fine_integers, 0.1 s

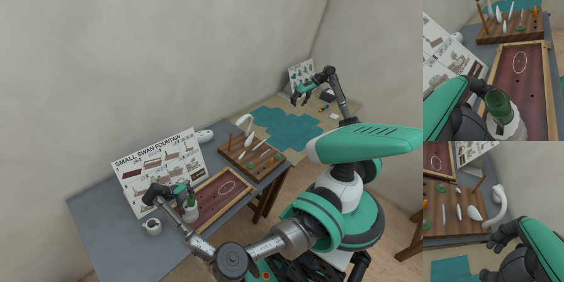R 459 -398 274, -1 0 -100, 65 76 -1, 31, tips 15 23 125, 23 69 125, 6 70 125, -10 40 66, -21 39 60. L 478 413 92, -29 -17 -94, -50 87 0, 78, tips 15 0 124, 23 -93 126, 7 -93 125, -10 -40 66, -21 -39 59. Base. Camera 83 686 889, 52 -53 -67, -68 -73 4
45908,-39797,27415,-10796,-29448,83,3146,1519,2331,12480,2341,6948,12546,637,7006,12519,-996,3995,6612,-2150,3886,5975,47800,41273,9176,7282,-27148,1311,7760,1492,-28,12433,2332,-9280,12575,651,-9296,12542,-965,-4041,6582,-2132,-3896,5890,0,0,0

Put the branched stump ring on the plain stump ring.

45924,-39836,27394,-10795,-29445,77,3134,1533,2339,12482,2343,6942,12547,640,7001,12522,-1001,3995,6626,-2121,3889,5978,48722,41852,12246,7453,-27102,1329,7816,1503,27,12434,2375,-9320,12573,646,-9316,12542,-967,-3983,6572,-2107,-3921,5898,-5,-23,1
